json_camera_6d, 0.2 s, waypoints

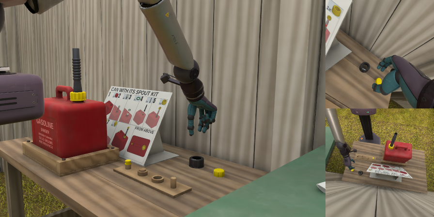R 116 73 1033, -7 97 22, 65 -12 75, 47, tips 15 16 124, 24 77 125, 6 78 125, -10 40 66, -21 39 59. Base. Camera 390, 0 -99 -16
{"arm": {"position": [0.116, 0.073, 1.033], "rotation": [-0.760, -0.193, 0.620, 0.646, -0.120, 0.754], "gripper": 0.047, "thumb": [0.015, 0.016, 0.124], "index": [0.024, 0.077, 0.125], "middle": [0.006, 0.078, 0.125], "ring": [-0.010, 0.040, 0.066], "little": [-0.021, 0.039, 0.059]}, "base": [0.000, 0.000, 0.000]}

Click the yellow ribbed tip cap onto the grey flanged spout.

{"arm": {"position": [0.186, 0.150, 1.031], "rotation": [-0.803, -0.092, 0.588, 0.595, -0.125, 0.794], "gripper": 0.047, "thumb": [0.015, 0.016, 0.124], "index": [0.024, 0.078, 0.125], "middle": [0.006, 0.078, 0.125], "ring": [-0.010, 0.040, 0.066], "little": [-0.021, 0.039, 0.059]}, "base": [0.000, 0.000, 0.000]}
